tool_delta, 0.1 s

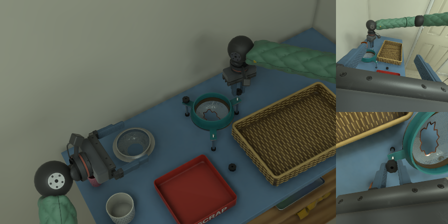R 154 1159 1038, 0 100 0, -93 0 -37, 24. L -171 848 609, 83 13 55, 54 8 -84, 110. Camera 1288, -7 77 64, 100 9 0

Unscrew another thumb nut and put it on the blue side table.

R496490493500500543476 L500501500500500500500
